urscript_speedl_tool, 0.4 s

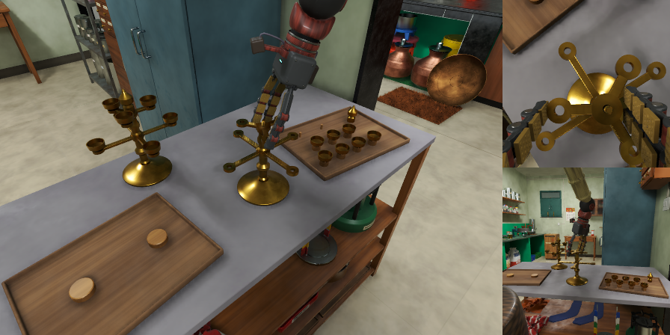R 26 354 570, -34 94 -5, -15 -1 99, 85. Camera 1348, -1 63 78, 100 2 0

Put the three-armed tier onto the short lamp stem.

speedl(in_tool([0.001, 0.001, 0.000, 0.00, 0.00, 0.00]), a=5)
rq_move(62)
